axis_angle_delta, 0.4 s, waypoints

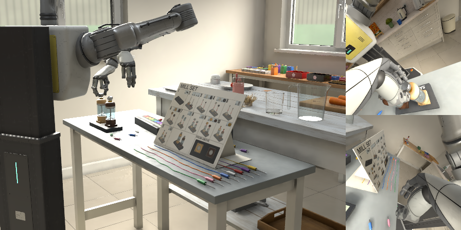R 367 -181 262, 0 0 -100, -79 -62 0, 38, tips 14 23 134, 25 78 135, 7 78 135, -11 43 71. L 529 83 174, 0 0 -100, 96 -27 0, 29, tips 15 -28 134, 26 -73 135, 7 -73 135, -11 -45 64. Base. Camera -1281 -1116 529, 89 39 -22, 40 -92 0

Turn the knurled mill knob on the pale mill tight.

right position: 0.0 0.0 0.0; gripper: 3.8; thumb: 0.0 -0.1 0.0; index: 0.0 0.0 0.0; ring: 0.0 0.1 0.0
left position: 0.0 0.0 -0.1; rotation: 0.00 0.00 1.00 40.9; gripper: 3.0; thumb: 0.0 0.0 0.0; index: 0.0 -0.1 0.0; middle: 0.0 -0.1 0.0; ring: 0.0 0.1 0.7
base: 0.0 0.0 0.0
